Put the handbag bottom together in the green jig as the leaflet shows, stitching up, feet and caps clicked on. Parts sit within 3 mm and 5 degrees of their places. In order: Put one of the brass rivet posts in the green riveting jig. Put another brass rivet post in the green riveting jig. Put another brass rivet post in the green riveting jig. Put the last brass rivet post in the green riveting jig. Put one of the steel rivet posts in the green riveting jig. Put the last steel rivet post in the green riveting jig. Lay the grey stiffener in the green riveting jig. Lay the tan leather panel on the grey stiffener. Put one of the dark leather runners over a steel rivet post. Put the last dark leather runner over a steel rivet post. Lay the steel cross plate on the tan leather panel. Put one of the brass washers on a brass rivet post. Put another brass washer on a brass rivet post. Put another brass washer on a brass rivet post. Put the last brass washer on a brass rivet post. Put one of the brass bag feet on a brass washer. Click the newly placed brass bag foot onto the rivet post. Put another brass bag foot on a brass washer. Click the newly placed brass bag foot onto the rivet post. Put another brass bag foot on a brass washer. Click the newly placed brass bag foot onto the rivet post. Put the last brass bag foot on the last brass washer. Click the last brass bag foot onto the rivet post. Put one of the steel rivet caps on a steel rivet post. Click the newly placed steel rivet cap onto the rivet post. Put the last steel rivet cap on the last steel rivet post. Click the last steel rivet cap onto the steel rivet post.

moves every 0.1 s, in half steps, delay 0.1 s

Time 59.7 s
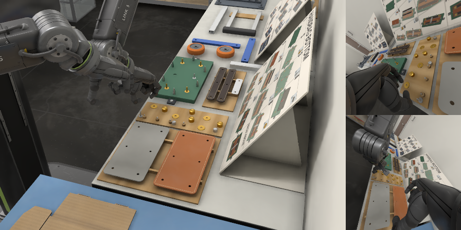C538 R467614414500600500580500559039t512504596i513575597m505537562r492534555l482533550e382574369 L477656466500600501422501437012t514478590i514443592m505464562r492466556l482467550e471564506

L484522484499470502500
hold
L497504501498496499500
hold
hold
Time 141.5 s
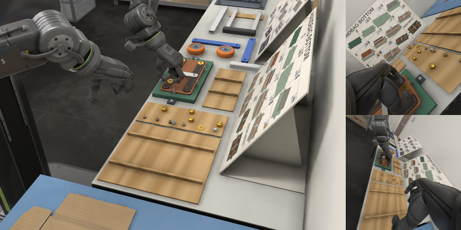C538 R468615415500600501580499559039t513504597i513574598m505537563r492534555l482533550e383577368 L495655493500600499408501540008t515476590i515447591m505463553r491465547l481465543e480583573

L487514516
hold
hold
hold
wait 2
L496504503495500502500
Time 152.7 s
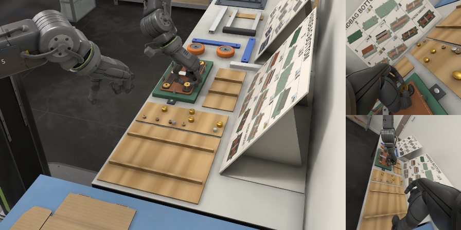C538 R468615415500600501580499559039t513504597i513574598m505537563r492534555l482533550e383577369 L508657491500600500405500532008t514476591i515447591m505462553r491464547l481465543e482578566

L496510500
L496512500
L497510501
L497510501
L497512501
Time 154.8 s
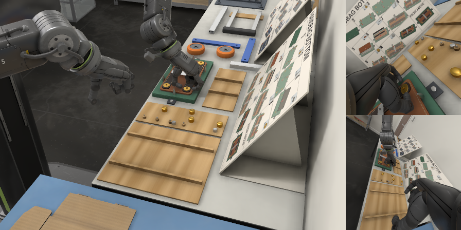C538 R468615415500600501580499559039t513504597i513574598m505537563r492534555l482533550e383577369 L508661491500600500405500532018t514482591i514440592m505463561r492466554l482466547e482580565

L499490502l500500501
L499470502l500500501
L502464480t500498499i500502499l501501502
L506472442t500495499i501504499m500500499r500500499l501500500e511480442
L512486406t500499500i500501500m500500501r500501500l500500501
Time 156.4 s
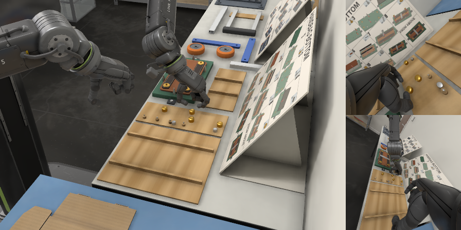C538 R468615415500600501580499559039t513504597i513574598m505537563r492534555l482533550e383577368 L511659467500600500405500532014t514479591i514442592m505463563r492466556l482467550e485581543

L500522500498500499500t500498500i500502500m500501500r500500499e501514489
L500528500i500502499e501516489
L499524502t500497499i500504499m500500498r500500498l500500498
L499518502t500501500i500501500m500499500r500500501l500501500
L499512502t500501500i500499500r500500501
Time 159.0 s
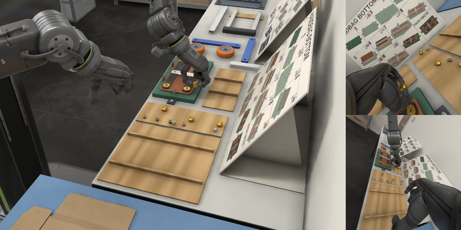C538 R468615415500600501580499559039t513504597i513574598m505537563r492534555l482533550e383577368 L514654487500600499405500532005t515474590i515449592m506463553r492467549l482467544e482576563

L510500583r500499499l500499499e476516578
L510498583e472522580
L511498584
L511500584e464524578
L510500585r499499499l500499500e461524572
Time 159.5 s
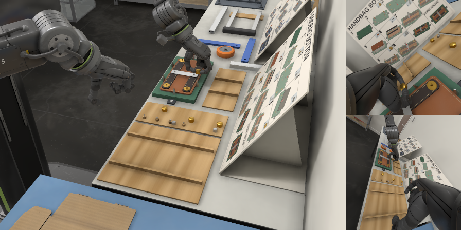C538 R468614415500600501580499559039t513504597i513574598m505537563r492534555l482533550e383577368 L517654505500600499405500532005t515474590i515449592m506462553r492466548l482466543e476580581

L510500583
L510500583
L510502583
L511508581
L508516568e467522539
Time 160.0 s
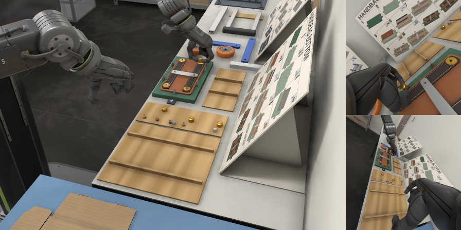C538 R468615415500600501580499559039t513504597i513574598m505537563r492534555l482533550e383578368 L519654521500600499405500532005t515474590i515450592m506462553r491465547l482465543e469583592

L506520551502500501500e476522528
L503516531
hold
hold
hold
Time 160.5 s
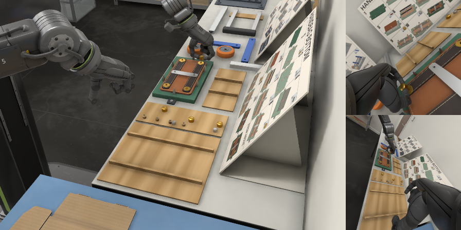C538 R468615415500600501580500559039t513504597i513574598m505537563r492534555l482533550e383577369 L521657529500600500405500532005t515474590i515450592m506462553r491465547l482465543e463586599

hold
hold
hold
L497498496
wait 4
L496504503
L495508502
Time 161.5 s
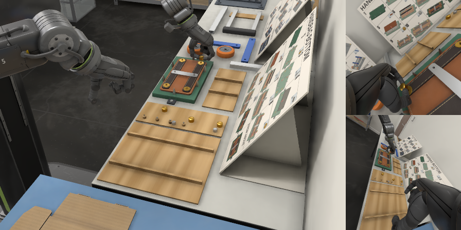C538 R468615415500600501580500559039t513504597i513574598m505537563r492534555l482533550e383577369 L521657529500600500405500532005t515474590i515450592m506462553r491465547l482465543e463586598

L495510502
L497510501
L497508501
L499506502
hold
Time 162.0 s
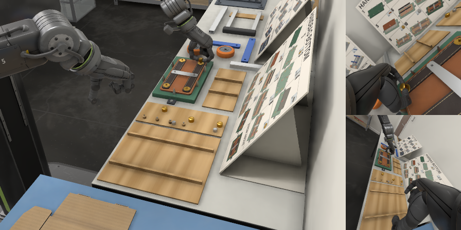C538 R468615415500600501580500559039t513504597i513574598m505537563r492534555l482533550e383577369 L520660529500600500405500532005t515474590i515449592m506462553r491465547l482465543e464587598

hold
L498500499
hold
hold
hold
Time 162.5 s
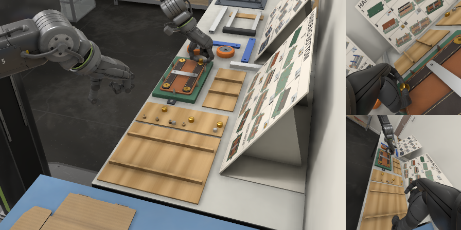C538 R468615415500600501580500559039t513504597i513574598m505537563r492534555l482533550e383577369 L520660529500600500405500532005t515474590i515450592m506462553r491465547l482465543e464587598

Lt500497499i500503498
L497500501t500499500i500501500
Lt500501500i500499500
Lt500502500i500498500
Lt500503500i500498500
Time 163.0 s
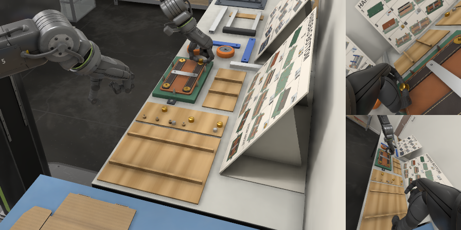C538 R468615415500600501580500559039t513504597i513574598m505537563r492534555l482533550e383577369 L520660529500600500405500532007t514475590i515448592m506462553r491465547l482465543e464587598

Li500498500
Lt500501500i500498500m500500501r500500501l500500501
Lt500499500m500501504r500500503l500502502
Lt500499500m500501506r500501503l500501502
Lm500501506r500501506l501502504
L499492502m500500505
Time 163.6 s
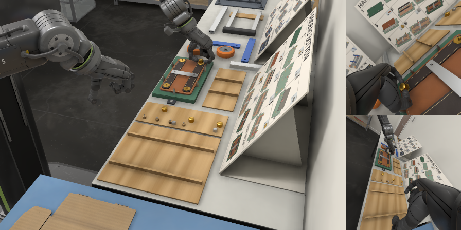C538 R468615415500600501580500559039t513504597i513574598m505537563r492534555l482533550e383577369 L520660529500600500405500532009t514476590i515446592m506463558r491466550l481466545e464587598

L499478502l500500502
L499474502t500495500i500505500m500500502r500500503l500500503
L499480502
Li500505500
Li500504500
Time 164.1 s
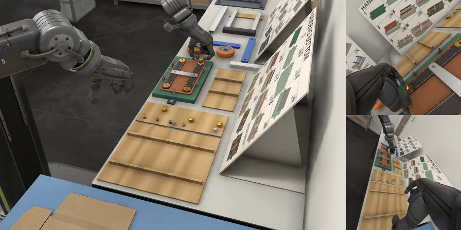C538 R468615415500600501580500559039t513504597i513574598m505537563r492534555l482533550e383577369 L520657529500600500405500532004t514473590i515449592m506464562r491466555l482467549e463587599

hold
Lt500499500i500502500
Lt500497500
Lt500499499i500503499r500500499
Lt501495497i501506496m500500498r500500498l501500499
Lt500500499i500501500m500500501r500500499l501500500
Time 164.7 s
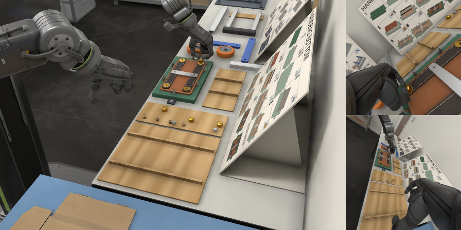C538 R468615415500600501580500559039t513504597i513574598m505537563r492534555l482533550e383577369 L520657530500600500405500532000t514469590i516454592m506464562r491466556l482467550e463586599

L497502501t500499501i500498501
L497506501r500500501l500500501
L498510499
L498512499
L497516501
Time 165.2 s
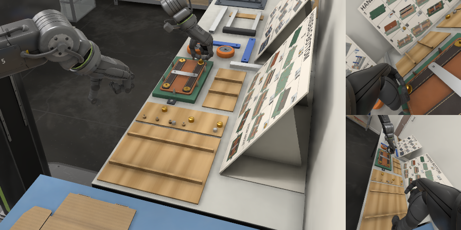C538 R468614415500600501580499559039t513504597i513574598m505537563r492534555l482533550e383577369 L520657529500600500405500532000t515468590i516453591m506464563r491466556l482467550e463587599

L499518502i499499501
L499520502t500501501
Lt501499500i500502500m500500499r500500499l500500499
Lt501495499i501504499m500500497r500500497l500500498
Lt501492497i501508497
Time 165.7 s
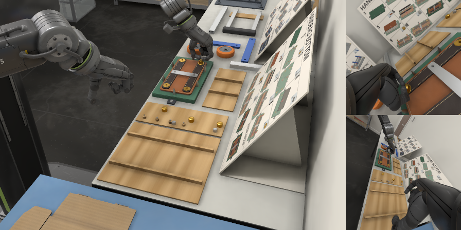C538 R468614415500600501580499559039t513504597i513574598m505537563r492534555l482533550e383577369 L520658529500600500405500532000t514467588i516454589m506464562r491466555l482467549e463587598

Lt502489496i502509496m500500497l501500498
Lt502491497i501508497m500500497r500500498l501499498
Lt502492498i501507498r500500498
Lt502493498i501506498m500500497r500500498l500500498
L498512504t501495498i499504499r500500498l500500498
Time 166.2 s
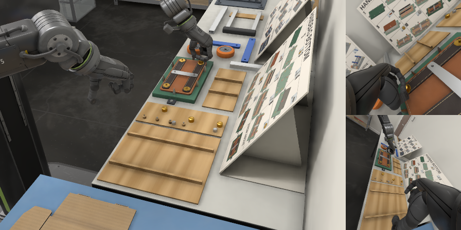C538 R468614415500600501580499559039t513504597i513574598m505537563r492534555l482533550e383577369 L520658529500600500405500532000t515465587i519457588m506464557r491466551l482466546e463587598

L499500502t501495499i498503500m500500497r500500498
L499488502t502496500i499503500r500500498l500499498
L492482489m500500498r500499498
L482480470t502496499r500500498
L466482436t501501500i500499500m500500501r500500501l500501501e531488464
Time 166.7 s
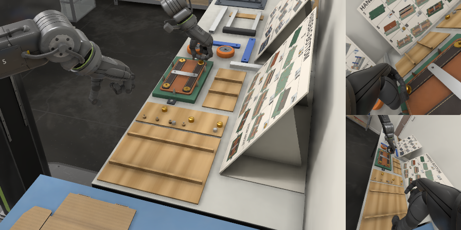C538 R468615415500600501580500559039t513504597i513574598m505537563r492534555l482533550e383577369 L519657527499600500405500532000t514465589i516456590m506464554r492466548l482466544e464587598

L452488408t500509501i499491501m500500503l500500502e547486448
L445494388t500513501i498486502m499500508r500500504l500501503e560492423
L439498378t499513502i498487501r500500504e564496412
L438502375l501502503e564500398
L437500373t500504500e561500388
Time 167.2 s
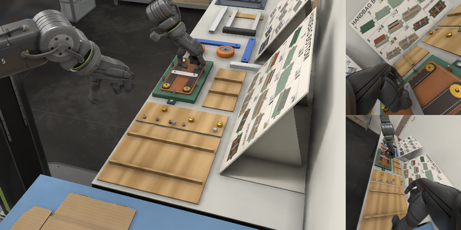C538 R468615415500600501580500559039t513504597i513574598m505537563r492534555l482533550e383577369 L510655507500600500405500532012t514478590i514443591m505464561r492466552l482467547e472585587

L437498373r500500502e555502378
L436500374l500500501e546506373
L437502377r500500502e537498365
L441508386e526490364
L455516412l500499501e515486385
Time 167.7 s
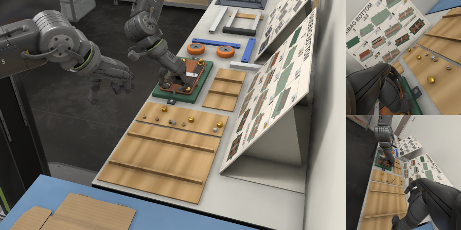C538 R468615415500600501580500559039t513504597i513574598m505537563r492534555l482533550e383577369 L497656480500600500405499532015t514480590i514441591m505464562r492466555l482468549e484585562

L469522440e506486417
L482518470e502492451
hold
hold
hold
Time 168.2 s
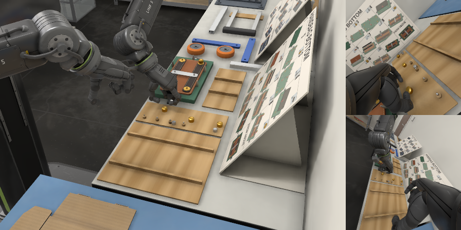C538 R468615415500600501580499559039t513504597i513574598m505537563r492534555l482533550e383577369 L492659470500600500405500532015t514480590i514441591m505464562r492466556l482467550e486582545

hold
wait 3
L500500504
hold
hold
hold
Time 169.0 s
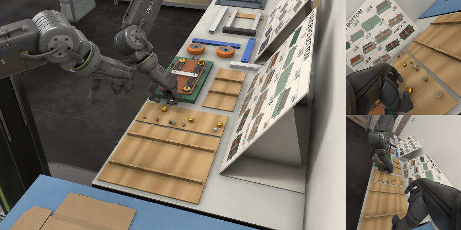C538 R468615415500600501580499559039t513504597i513574598m505537563r492534555l482533550e383577369 L492659470500600500405500532015t514480590i514441591m505464562r492466556l482467550e486583545

L499510502t500498500i500502500
L499522502i500501500
L499528502t500496499i500504499m500500498r500500498l501500498
L499526502t500500501i500500501m500500501r499500500l501500500
L499518502t500498500i500502500m501500500r500500499
L498514504t500500501i500501501m500500501r500500501l500500501
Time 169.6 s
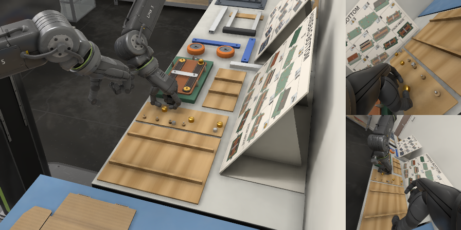C538 R468615415500600501580499559039t513504597i513574598m505537563r492534555l482533550e383577369 L492663470500600500405500532011t514477590i514444591m505464561r492466555l482467549e486585544

Lt500499499i500502499
Lt500497499i501505499m500500498r500500499l500500499
Lt500501500i500499500m500500501r500500501l500500501
Lt500499501i500502501r500500501l500500501
Lt500497501i500504501r500500501l500500501
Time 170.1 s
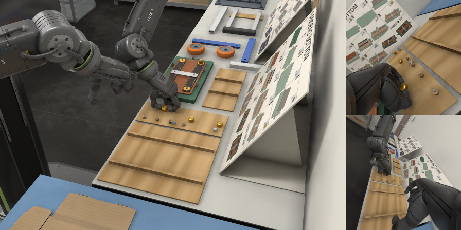C538 R468615415500600501580499559039t513504597i513574598m505537563r492534555l482533550e383577369 L492665470500600500405500532009t514476590i515446591m505464562r492466555l482467550e486587544

hold
Lt500496500i501505500
Lt500500499i500502499
Lt501497498i501504498m500500498r500500498l500500498
L499496502t501495497i501506496m500500497l501500498
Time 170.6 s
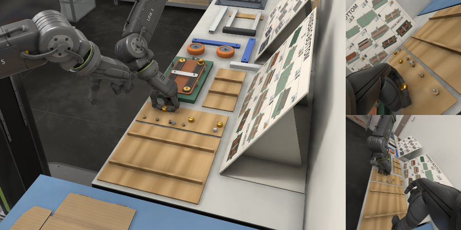C538 R468615415500600501580499559039t513504597i513574598m505537563r492534555l482533550e383577369 L492665470500600500405500532005t514474591i515449593m505464563r492466556l482467551e486587544

L499482502i501505497r500500497
L498466504t501494497i501506497m500500497l501500498e499474506
L500450516t500494498m500500497r500500498e497464519
L503446531r500500498l500500498e495460538
L510452553m500500497r500500498l500500498e492466557
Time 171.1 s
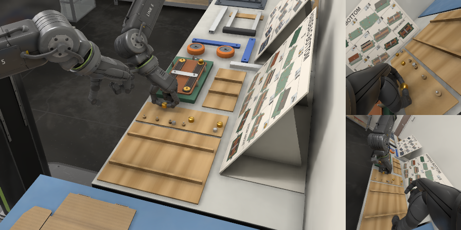C538 R468615414500600501580499559039t513504597i513574598m505537563r492534555l482533550e383577368 L492659471500600500405500532004t515474590i515450591m505464558r492466553l483467547e485582547

L513466568e489476571
L516482579m500500497r500500498l500499498e486486581
L516492584e482492584
L515496586
L515498586t501494498m500499499r500499498l500499498
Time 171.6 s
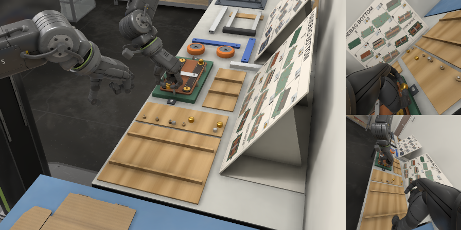C538 R468615415500600501580499559039t513504597i513574598m505537563r492534555l482533550e383577368 L495654484500600500405500532004t514474590i515450591m505464554r492467550l482466545e483578561

L518498585
L518500585
L516500584
L515500586m500499499r500499499e452522588
L515498586e446528587
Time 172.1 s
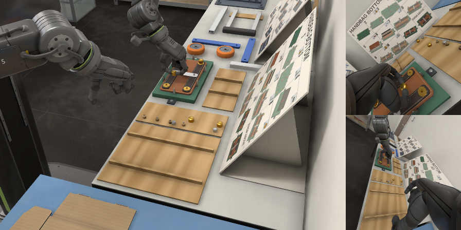C538 R468615415500600501580499559039t513504597i513574598m505537563r492534555l482533550e383577368 L499654504500600500405500532005t514474590i515450591m505463553r492466548l482465543e474580584

L515500586e442534582
L515500586
L516500584
L516502584
L515508581e437526557
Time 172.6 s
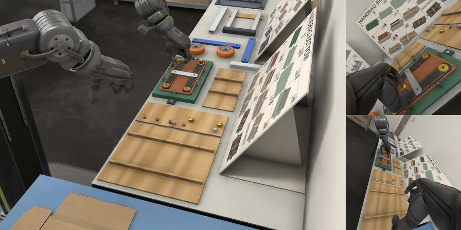C538 R468614415500600501580499559039t513504597i513574598m505537563r492534555l482533550e383577368 L503654522500600500405500532005t514474590i515450591m505462552r492465547l482465543e461586601

L513516568
L510520553
L505516532
hold
hold
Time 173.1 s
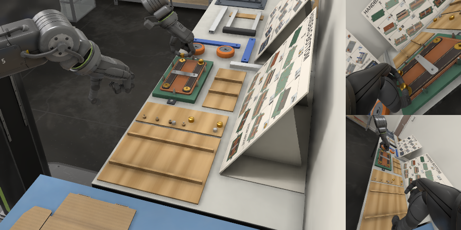C538 R468614415500600501580500559039t513504597i513574598m505537563r492534555l482533550e383578369 L505657534500600500405500532005t514474590i515450591m505462552r492465547l482465543e453589607

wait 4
L498498499
hold
hold
L496504498
L496508500
L496510500
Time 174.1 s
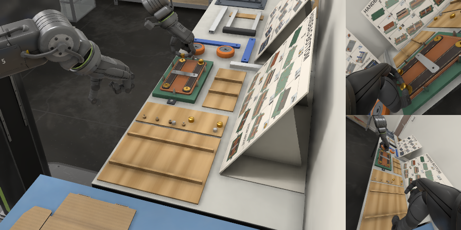C538 R468615415500600501580500559039t513504597i513574598m505537563r492534555l482533550e383578369 L505658534500600500405500532005t514474590i515450591m505462552r492465547l482465543e453589607

L497510501
L497508501
L497506501
hold
hold
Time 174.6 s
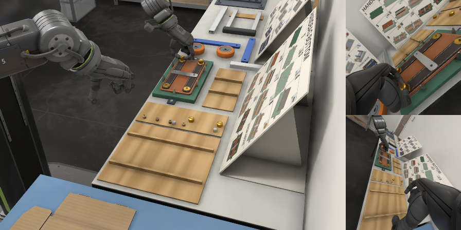C538 R468615415500600501580500559039t513504597i513574598m505537563r492534555l482533550e383578369 L505660534500600500405500532005t514474590i515450591m505462552r492465547l482465543e453590607

L498500499
hold
hold
Lt501495498i500504499r500499500
Lt500498499i500501499
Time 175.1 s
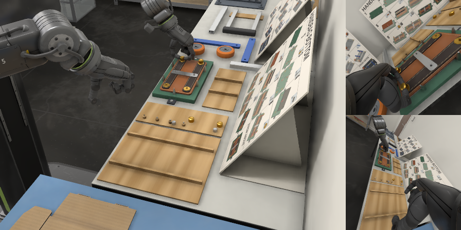C538 R468615415500600501580500559039t513504597i513574598m505537563r492534555l482533550e383578369 L505660534500600500405500532005t514474590i515450591m505462552r492465547l482465543e454590607

L497500501t500501500i500499500r500501500
Lt500502500r500501500
Lt500502500i500498500
Lt500502500
hold
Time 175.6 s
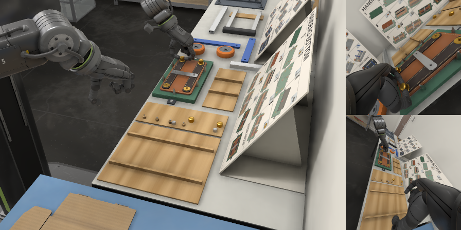C538 R468615415500600501580500559039t513504597i513574598m505537563r492534555l482533550e383578369 L505660534500600500405500532009t514476590i515447592m505462552r492465547l482465543e454590607

Li500498500m500501502r500500502l500500501
L500496500t500499500m500500505l501502502
L500486500t500499500m500500506r500501505l500501504
L500476500m500500505r500501503l500501503
L497476501m500501504
Lm500501504r500500502l500500501
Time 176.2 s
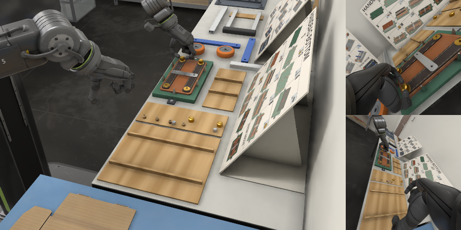C538 R468615415500600501580500559039t513504597i513574598m505537563r492534555l482533550e383578369 L505658534500600500405500532010t514476591i515445592m505462558r492466552l482467546e453589607

Ll500500501
Lt500498500i500503500r500500503l501500503
Lt500495500i500505500
Li500505500
Li500505500
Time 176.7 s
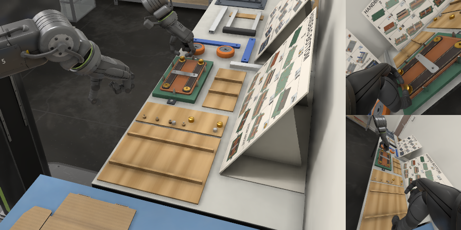C538 R468615415500600501580500559039t513504597i513574598m505537563r492534555l482533550e383578369 L505657534500600500405500532006t514474591i515447592m505463562r492466555l482467549e453589607

hold
Li500503500
Lt500498500
Lt500497500
Lt501499499i501503499
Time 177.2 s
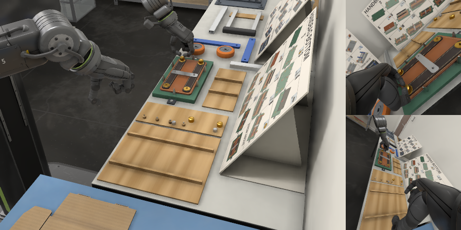C538 R468615415500600501580500559039t513504597i513574598m505537563r492534555l482533550e383578369 L505657534500600500405500532000t514470591i515453592m505463562r492466555l483467550e453589607

Lt501496497i501506497m500500498r499500499l500500499
Lt500499500i500500499m500500501r500500501l500501500
L500504500i500498501m500500501
L500510500r500500501l500500501
L497514501i500499501
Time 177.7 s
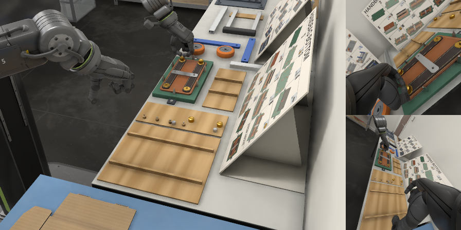C538 R468615415500600501580500559039t513504597i513574598m505537563r492534555l482533550e383578369 L505657534500600500405500532000t515468590i516454591m505464562r492466556l482468550e453589607

L497514501
L497516501
L499520502i499499501
Li500501500
Lt501497499i500503499m500500498r500500498l500500498
